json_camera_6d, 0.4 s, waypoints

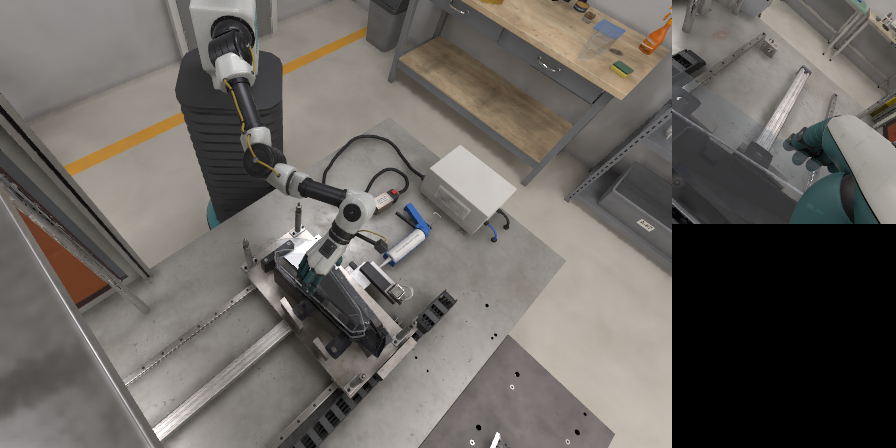R -34 143 975, -12 55 82, -67 57 -48, 96, tips 15 -13 123, 21 102 125, 4 95 127, -13 95 123, -29 97 106. Base. Camera 1182, 11 -50 -86
{"arm": {"position": [-0.034, 0.143, 0.975], "rotation": [0.732, 0.611, -0.301, -0.670, 0.565, -0.482], "gripper": 0.096, "thumb": [0.015, -0.013, 0.123], "index": [0.021, 0.102, 0.125], "middle": [0.004, 0.095, 0.127], "ring": [-0.013, 0.095, 0.123], "little": [-0.029, 0.097, 0.106]}, "base": [0.000, 0.000, 0.000]}

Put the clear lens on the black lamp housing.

{"arm": {"position": [-0.036, 0.146, 0.981], "rotation": [0.738, 0.613, -0.281, -0.662, 0.581, -0.473], "gripper": 0.081, "thumb": [0.013, 0.017, 0.127], "index": [0.021, 0.090, 0.129], "middle": [0.004, 0.085, 0.126], "ring": [-0.012, 0.090, 0.123], "little": [-0.029, 0.095, 0.106]}, "base": [0.000, 0.000, 0.000]}
